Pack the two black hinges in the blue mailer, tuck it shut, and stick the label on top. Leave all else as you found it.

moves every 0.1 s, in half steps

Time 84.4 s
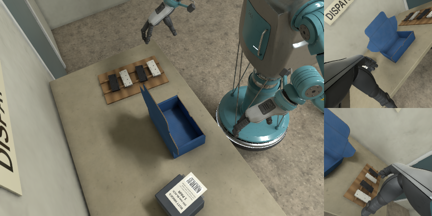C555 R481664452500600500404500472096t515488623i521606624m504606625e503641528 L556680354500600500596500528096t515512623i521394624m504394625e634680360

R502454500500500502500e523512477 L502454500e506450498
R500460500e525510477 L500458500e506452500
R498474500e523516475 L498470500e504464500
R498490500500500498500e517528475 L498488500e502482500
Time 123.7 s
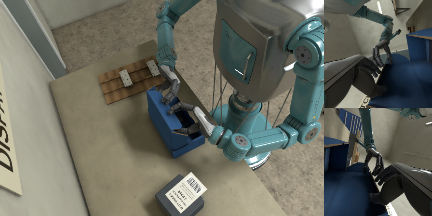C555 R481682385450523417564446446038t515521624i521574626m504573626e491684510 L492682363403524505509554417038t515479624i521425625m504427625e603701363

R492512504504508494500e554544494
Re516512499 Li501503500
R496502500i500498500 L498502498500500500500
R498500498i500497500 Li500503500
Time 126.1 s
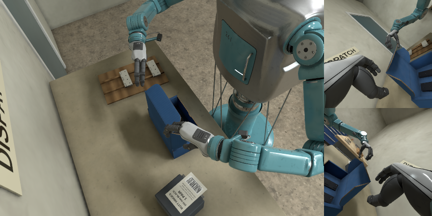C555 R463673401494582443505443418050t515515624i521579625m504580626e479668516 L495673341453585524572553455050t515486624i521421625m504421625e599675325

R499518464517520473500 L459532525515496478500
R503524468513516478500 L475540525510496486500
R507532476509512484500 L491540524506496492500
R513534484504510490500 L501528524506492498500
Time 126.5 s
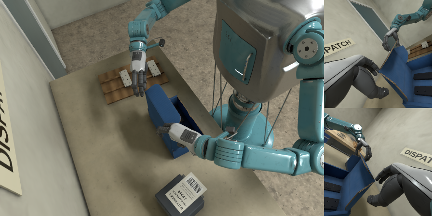C555 R464678395500587451488451413050t515515624i521579625m504580626e477670507 L491680346461587529578548461050t515486624i521421625m504421625e593676326

R522532489500510494500 L507516528508486500500
R530520491496516492500 L511510528510480500500
R532510493494522490500 L513506528510478504500
R532506495490520496500 L515506528506482510500
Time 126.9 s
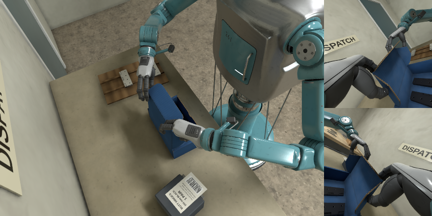C555 R470682393499585448475449417050t515514624i521579625m504580626e482677506 L493682352455585529582552475050t514486624i521421625m504421625e599680329

R534506497488516504500 L519508527499490516500t501500500
R536510503486508514500 L523510525491498520500
R534512507487502522500 L527514521487502524500t502500500
R534516511489496530500t502500500 L529516519483504525500
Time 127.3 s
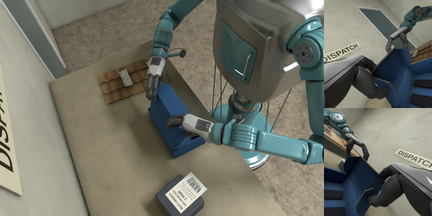C555 R477684394487579440478439424051t514514624i521579625m504580626e491685508 L497684356442578522573562473050t514486624i521420625m504421625e609683334

R532518513491494532500 L527518519479506523500
R530518513495492532500 L525520517475510519500t502499500
R528520511503488532500 L523520517472512515500
R528520509507486534500 L520520515470514511500t502499500i500502500
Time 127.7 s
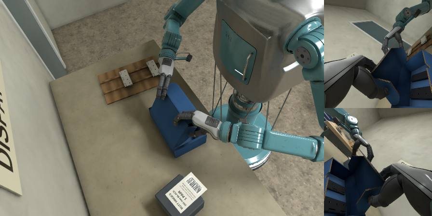C555 R482687396474574438496435424051t515513624i521580625m504580626e497688513 L501687359434574514564565459051t515486624i521420625m504421625e617682336

R524520507509488530500t502501501 L518520513472512507500
R518516505509490522500 L514516512478510505500t501498500
R512510504506494514500t502502500 L510510508486506502500t500498500i501502500e508498502
R506506502t501501500m500499500
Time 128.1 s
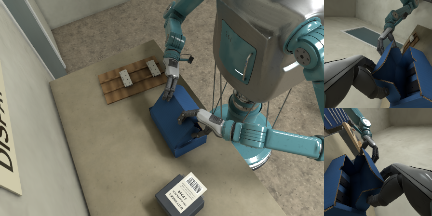C555 R486691397465572440513440421052t516513625i521580625m504580626e496686516 L505691361431572506558560444051t516487624i521420625m504421625e620680335

Rt500505499i500497500m500498499
Rt500509499i500495500m500497499
Lt500497500
Rt500506500m500498500 Lt499497500
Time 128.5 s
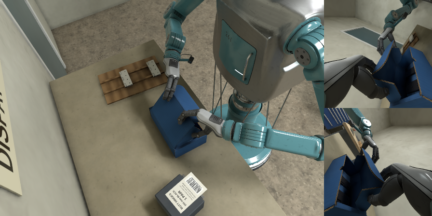C555 R486691397465572440513440421047t515516624i521579625m504577625e496687516 L505690361431572506558559444050t516486624i521421625m504421625e620680335

Ri500495499m500498500
Rt500502500
Rt500501500i500497500
R498498502502500496500i500500501m500501500
R496496504504502490500t500499500i500501500
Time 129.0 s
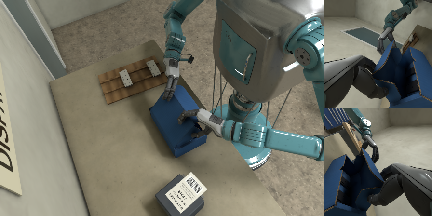C555 R486691397466572440512440421045t515516625i520578625m504575625e496686516 L505691361431572506558559444049t515486624i521421625m504421625e620680335

R494492506507506482500i500502500m500503500
R492488508509508474500t500498500i500503500m500503500
R494484510511510468500t500498500i500504500m500503500
R494484510513512468500t500494500i500506500m500506500
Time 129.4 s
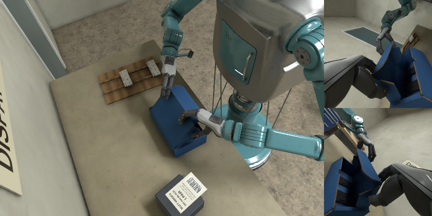C555 R485689399477581447497445417051t515515625i520581626m504579625e493684514 L505690361431572506558560444049t515485624i521421625m504421625e620680335

R500482508513512468500i500504500
R504480508511512466500m500504501e479488481 Lt501499500
R506480508511512466500t500498500
R506480506513512466500i501500500m500501500 Li500501500
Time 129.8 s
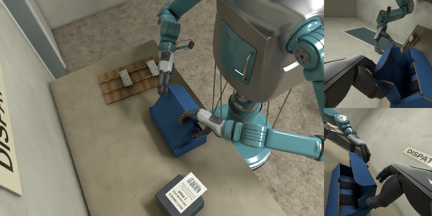C555 R486685401494589455477455414060t515510625i520585626m504584626e489682510 L505690361431572506558560444049t515485624i521421625m504421625e620680335

R508478504513512466500
R510480504513512466500
R510482500511512466500
R510486494511512468500
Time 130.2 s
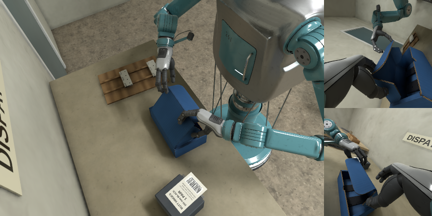C555 R489681402514592463460471413061t515509625i521585626m504585625e485681504 L505690361431572506558559444050t515485624i521421625m504421625e620680335

R510490486513510468500
R511494480513510466500
R511496474511512466500
R511498470511512468500 Li500501501
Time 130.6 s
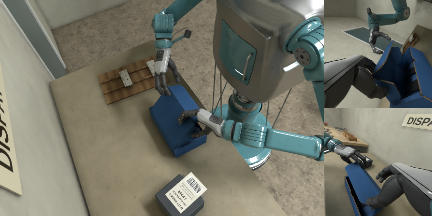C555 R492679399533589469448490415061t515509625i521585626m504585625e484681494 L505690361431572506558559444050t515485624i521421625m504421625e620680335

R513500466511510468500
R515504464511510470500
R519508459507508478500 Lt501500500i500502500
R523514455506506488500
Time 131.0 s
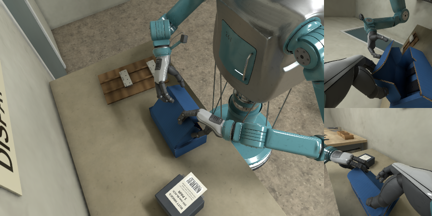C555 R496680391550582473442508419061t515509625i521585626m504585625e484681484 L505690361431572506558559444050t515485624i521420626m504421625e620680335

R525520455500502496500 Li500502499
R523524459496502504500
R515526476490502510500
R508528490486500512500 L500500500
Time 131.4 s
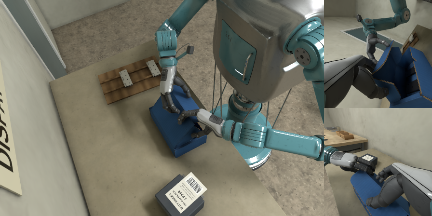C555 R500684383548582470441506420061t515509625i521585626m504585625e488683479 L505691361431572506558559444050t515486624i521421625m504421625e620680335

R502530498484500514500 L504492492
R500528500484500514500 L507486484t501499500
R500520500490500510500 L508488488i500499500e509456464
Lt499500500e504432446
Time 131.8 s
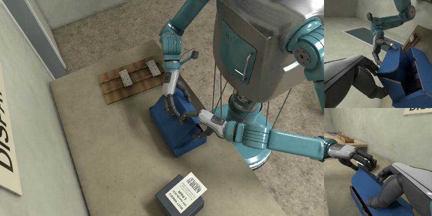C555 R500689382541583462441492420062t515508625i521585626m504585625e491688484 L506689359431572506558559444049t516486624i521422625m504421625e622676332

Lt499500500e496424442
Rm500499501 L498500498i500499500e490428450
Le487436458
Le487446468
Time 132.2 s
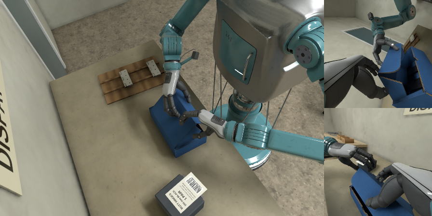C555 R500689382540583462441492420062t515508625i521585626m504585626e492687484 L506688359431572506558559444050t515486624i521421625m504421625e620661321

Le487458476
Rt500505500i500497500m500498500 L500500500e489466482
Rt500507500i500496500m500497499 Le492474486
hold
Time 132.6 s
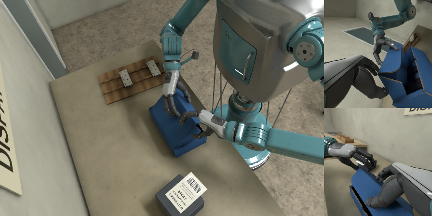C555 R500690382540583462441492420060t516509625i521583626m504585626e492687484 L506689359431572506558559444050t515486624i521421625m504421625e618653317

Ri500497500m500496500
Rt499503500i500498500 Le496488494
Rt499502500i500499500m500497500
Rt499501500i500501500
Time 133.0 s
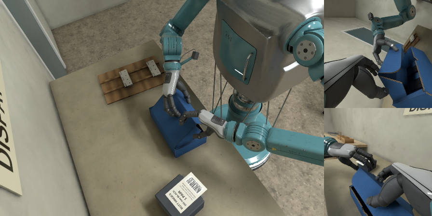C555 R500690382540583462441492420057t516511625i521581626m504585626e492687484 L506688359431572506557559444050t515486624i521421625m504421625e617651316

Rt499500500
Rm500498500
Rt499500500 Le496494496
Ri500501500
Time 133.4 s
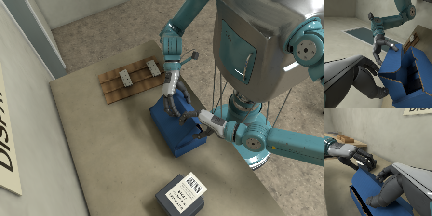C555 R500690382540583462441492420059t516510625i521582626m505585626e492688484 L506689359431572506558559444050t515486624i521421625m504421625e617651316

hold
Rt499500500
R500504500500500500500 L504496496t500497500i500503500m500503500
R496514498496500504500 L511486480502494502500t500491500i500509500m500509500
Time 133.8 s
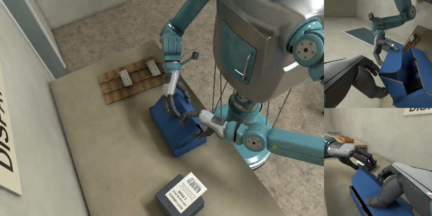C555 R500690382540583461441491420059t516509625i522583626m505584626e492688484 L506688358431572506558560444047t515484624i521422625m504422625e617650316

R492524498492500506500 L519476467504486504500t500488500i500512500m500512500
R492526498492500506500 L519478465506482506500t500492500i500508500m500508500e549512522
R492524498494500504500 L517484469506478508500t501491498i500505499m500503499e547522529
R494524498494500506500 L517488467508474508500t500499500i500502500m500502500e547534537
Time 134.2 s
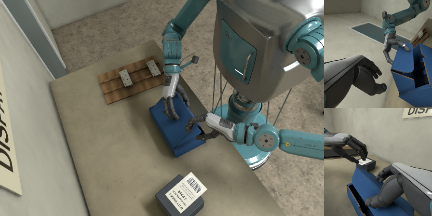C555 R498694381537583457441485421060t517508625i522583626m505584626e494690488 L510684351428569500562564454025t516473624i521433625m504432625e625651319

R500526502490500510500 L523484459510468510500t500499500i500502500m500501500e558546550
R508528506488500512500 L529488457510464510500t501489497i500509498m500505499
R512530508t498503500 L529494461510464510500t500499500i500501500m500502500
R512528508500498500500t498504500i500499500 L531504463510464510500t500496499i500503499
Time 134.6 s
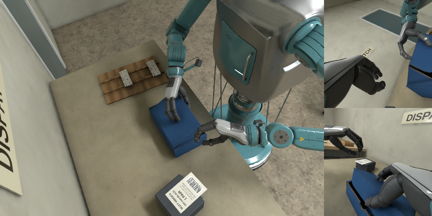C555 R499698382531582452442476422062t517507625i522583626m505585625e498693492 L515681343425565489566571473015t516467623i521438624m504435624e637662331

R510522504514498488500t499506500i499498500m499497500 L533516467510464510500t500490497i500506498m500504499
R508512500523500477500t499509500i499496500m499495500 L535526473510464510500t500500501i500500501m500501500
R506506498527500475500 L535532477510464510500t499506502i500496502m500499501
R506506500527498475500t499509499 L533534479510464510500i500494502m500497501
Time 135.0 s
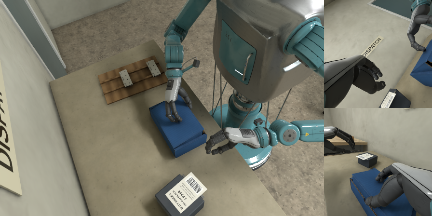C555 R501700383542583463440494420058t516510625i521580626m504587625e496692489 L523687336426561472564577499017t515469624i521437625m504436625e645676354

R506510502523498479500t499506500 L525532481510464510500
R504512502516500486500t499501500i500502500m500497500 L517530481510464510500
R506516502510500492500t499494500i501505500m500499500 L505528482510464510500
R504516502t500494500m500501500 L494526484510466510500
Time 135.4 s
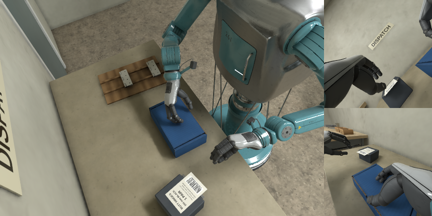C555 R502702383549582471440507420056t515512625i521582626m505585625e494690485 L526693332431559458555581521022t515472624i521435625m504434625e642689380

R504514502 L486524486510466510500
R502510502m499500500 L482520489508468510500
L486514492506478506500
Rm499500501 L490508494504486504500
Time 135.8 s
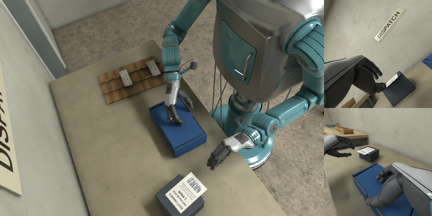C555 R502703383549582470441507420060t515509625i522584626m505585625e495690485 L523696329437558448546582535022t515472624i521435625m504434625e626696399

hold
R502508502
hold
Rm498500501
R502506502 L498502498
